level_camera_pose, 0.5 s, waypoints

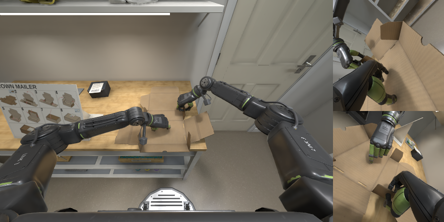R 103 514 463, 1 100 5, -100 1 1, 0, tips 17 35 106, 20 49 106, 6 47 66, -10 42 56, -22 41 51. L -30 547 351, -4 96 27, -98 1 -18, 44, tips 11 -6 124, 14 -85 125, 6 -44 73, -10 -41 65, -21 -39 58. Base. Head 0 48. Camera 1424, 0 74 67, 100 0 0
R526628366501600505400501501000t500500500i500500500m500500500r500500500l500500500 L492637338496596527402501482044t500500500i500500500m500500500r500500500l500500500 B500500500 E500500

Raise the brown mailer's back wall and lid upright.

R526628352501598522400499508000t502514492i502490494m500499498 L491642338496596526402501481047t505502501i501496500l501500500
